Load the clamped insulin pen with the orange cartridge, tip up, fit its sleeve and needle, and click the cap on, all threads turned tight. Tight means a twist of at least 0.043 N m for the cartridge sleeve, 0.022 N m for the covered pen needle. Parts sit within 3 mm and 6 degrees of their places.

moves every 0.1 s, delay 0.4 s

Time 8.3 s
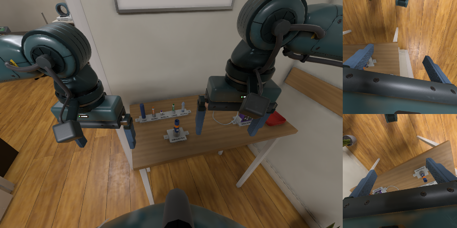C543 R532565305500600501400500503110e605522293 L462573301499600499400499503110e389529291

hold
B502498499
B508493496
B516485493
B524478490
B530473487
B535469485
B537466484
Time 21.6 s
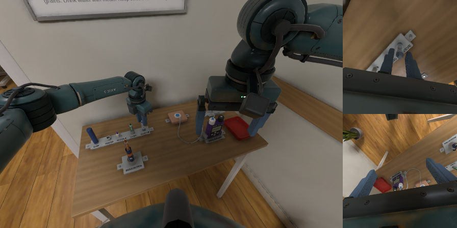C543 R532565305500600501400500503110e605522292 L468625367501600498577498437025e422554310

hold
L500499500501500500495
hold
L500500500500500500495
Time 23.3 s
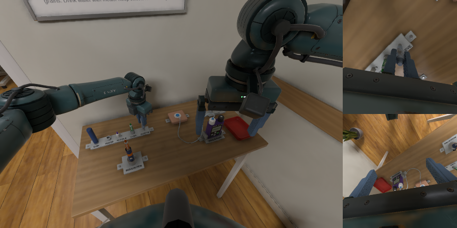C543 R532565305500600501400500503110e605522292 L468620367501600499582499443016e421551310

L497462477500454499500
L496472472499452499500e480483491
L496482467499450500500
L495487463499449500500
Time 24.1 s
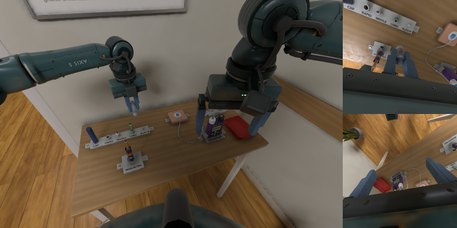C543 R532564305500600501400500503110e605521292 L465589350501600501579499562016e405535304

L496503466499467499500
L497503479499479500500
L499502491499490500500
L500501497499497500500
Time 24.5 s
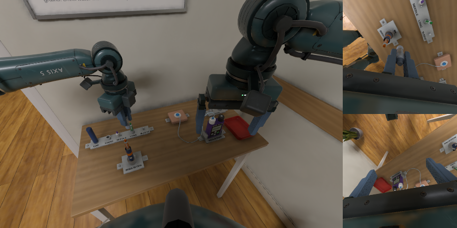C543 R532564305500600501400500503110e605522292 L463588330500600500520500598016e395534297

hold
hold
L501505500
L501510500500500501500
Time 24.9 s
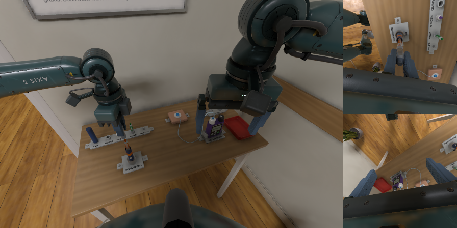C543 R532564305500600501400500503110e605522292 L462589325500600499501501600016e393535295

L500514500
L500515500
L500519500e499505500
L500522500
L500521500
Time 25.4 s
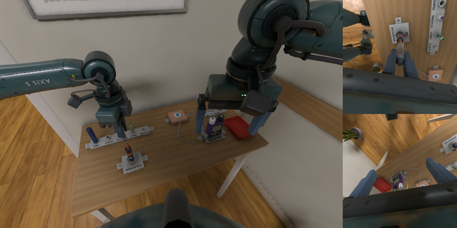C542 R532564305500600501400500503110e605522292 L462591325499600499501501600016e393535296

L500518500
L500513500
L500509500
L500504500
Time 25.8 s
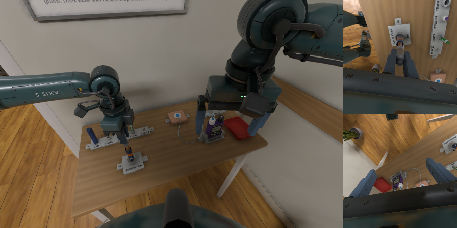C542 R532565305500600501400500503110e605522293 L462599325499600499501501600016e393539296

hold
hold
L500503500500523500500
L500503499500545500500
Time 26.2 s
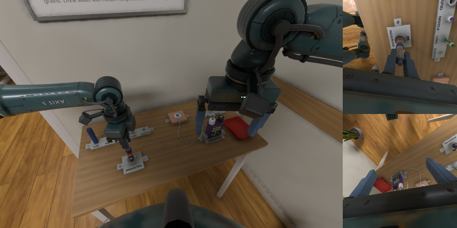C542 R532565305500600501400500503110e605522293 L462605325499600499501501600016e394542296

L500503499500555500500
L500503499500556500500e500498500
L500503500500556500500
L500503500500556500500
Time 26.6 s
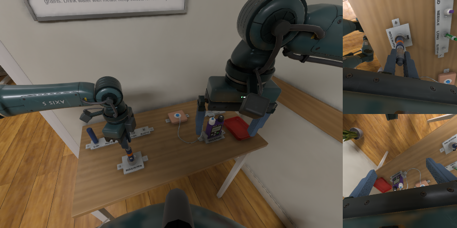C542 R532565305500600501400500503110e605522293 L462605325499600499522501597016e394542296

L500503500500556500500
L500503500500556500500e500499500
L500503500500556500500
L500503500500556500500
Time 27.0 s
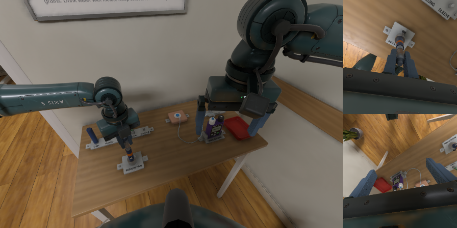C542 R532565305500600501400500503110e605522293 L462605325499600500586501551016e393541296

L500503500500556500500
L500502500500556500500e499498500
L500502500500556500500
L500502500500556500500
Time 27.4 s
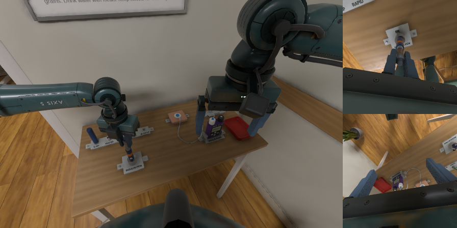C542 R532565305500600501400500503110e605522293 L462605325500600500596500472016e393541296

L500502500500556500500
L500502500500556500500e500498501
L500502500500555500500
L500502500500556500500
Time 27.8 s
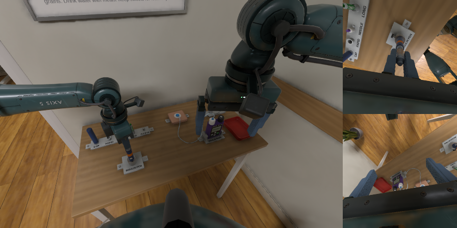C542 R532565305500600501400500503110e605522293 L462606325501600500546499411016e393540296

L500502500500556500500
L500502499500556500500
Re500500499 L500502499500556500500e501497501
L500502499500556500500
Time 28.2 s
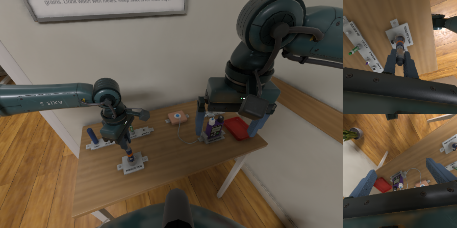C542 R532565305500600501400500503110e605522293 L462606325501600499467499405016e393540296

L500502499500556500500
L500502499500556500500
L500502499500556500500
L500502499500556500500e500498500
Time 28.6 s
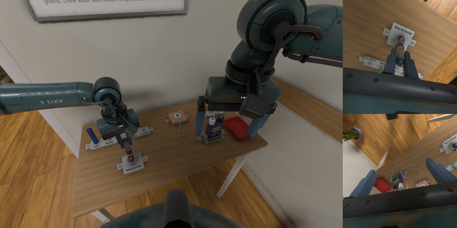C542 R532565305500600501400500503110e605521292 L462605325501600498409500459016e393539296

L500502499500556500500
L500502499500552500510
L500502499500533500508
L499501500500513500500
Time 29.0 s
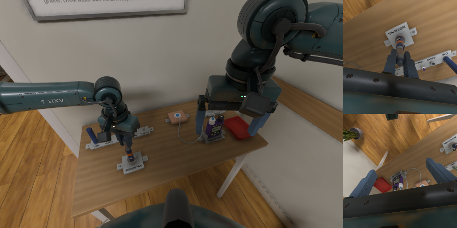C542 R532564305500600501400500503110e605521292 L462605325500600498412501547016e394539296

hold
L500499500500497500500
L500500500500478500500
L500500500500457500500e500498500
